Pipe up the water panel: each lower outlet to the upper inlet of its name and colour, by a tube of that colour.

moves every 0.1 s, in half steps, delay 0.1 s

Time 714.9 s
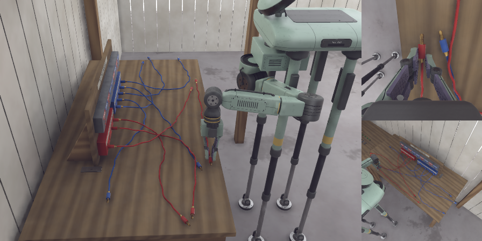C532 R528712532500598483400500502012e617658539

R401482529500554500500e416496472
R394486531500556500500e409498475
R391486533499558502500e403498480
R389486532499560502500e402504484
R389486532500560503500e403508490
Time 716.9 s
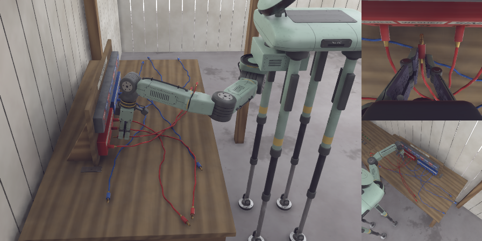C532 R441707555482598499492500600012e540663542

R486500499
R481500498
R481500498
R480500500499498502500e486494509
R480500500e484490511
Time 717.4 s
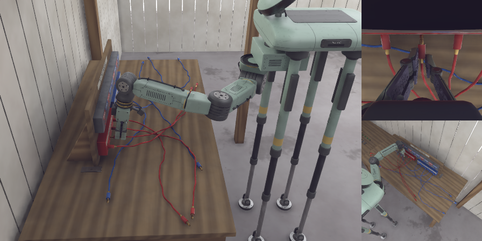C532 R437707554482598499493500600012e537663544

R480498500499498504500
R478498499
R478498499501500506500
R476498499500500507500
R474498501
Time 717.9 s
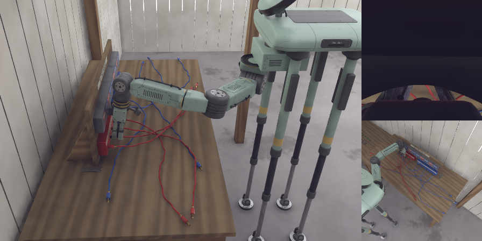C532 R434707554482598499492500600012e533662546

R479498502
R480498500
hold
hold
R488498499499500504500
R496498499500500503500
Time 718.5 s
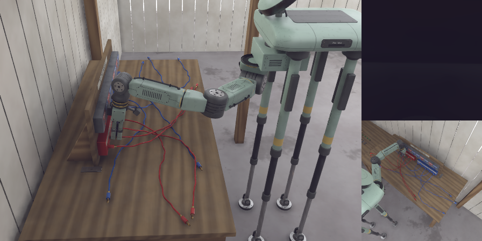C532 R433707554483598498492500600012e532662546

R501500498500500500500
R506500499
R507500498
hold
hold
